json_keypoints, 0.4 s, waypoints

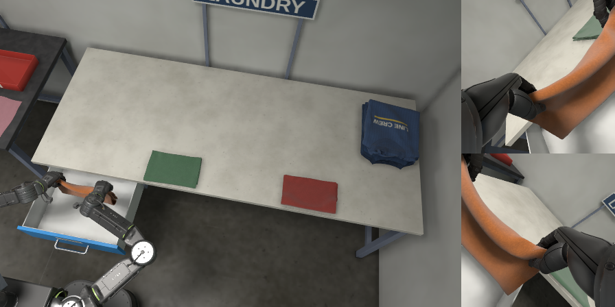R 571 -106 932, 18 3 -98, 97 17 18, 4, tips 14 30 105, 19 46 106, 4 46 104, -11 41 103, -23 42 92. L 572 99 932, 17 -3 -98, -97 17 -17, 1, tips 13 -34 103, 17 -48 106, 3 -47 105, -11 -42 103, -23 -42 92. Base. Camera 103 -752 2467, 45 7 -89, 19 -98 2
{"right": {"points": [550.0, -109.7, 1050.5, 559.6, -108.0, 930.3, 582.9, -104.0, 934.6], "thumb": [13.6, 29.8, 104.6], "index": [19.2, 46.5, 105.6], "middle": [3.7, 46.3, 104.3], "ring": [-10.5, 41.0, 102.5], "little": [-22.8, 42.1, 91.5]}, "left": {"points": [551.2, 102.3, 1050.1, 561.4, 100.4, 930.1, 582.1, 96.8, 933.8], "thumb": [13.0, -33.9, 103.4], "index": [17.1, -48.3, 105.9], "middle": [2.9, -47.5, 105.4], "ring": [-10.9, -42.0, 102.6], "little": [-23.0, -42.1, 91.9]}, "base": [0.0, 0.0, 0.000]}

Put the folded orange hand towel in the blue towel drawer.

{"right": {"points": [549.9, -110.1, 1050.8, 561.2, -107.9, 930.9, 580.6, -104.6, 934.5], "thumb": [17.0, 62.6, 87.3], "index": [16.3, 28.2, 96.9], "middle": [3.8, 39.2, 100.8], "ring": [-10.3, 40.9, 102.2], "little": [-22.7, 42.1, 91.5]}, "left": {"points": [551.0, 102.0, 1050.4, 561.8, 100.3, 930.5, 581.2, 96.9, 933.9], "thumb": [17.0, -63.0, 87.4], "index": [16.5, -28.6, 96.8], "middle": [3.8, -38.2, 101.1], "ring": [-10.5, -41.0, 102.3]}, "base": [0.2, 48.4, -0.001]}
